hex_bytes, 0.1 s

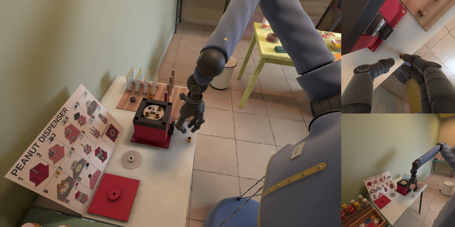R 117 688 538, 0 100 0, 88 0 48, 17, tips 0 -21 177, 15 19 178, -15 19 178. Base. Camera 788, 4 74 67, 100 -5 0

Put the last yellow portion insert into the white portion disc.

7E981F8917FF8027B8E3E800800800800800800800800800800800800
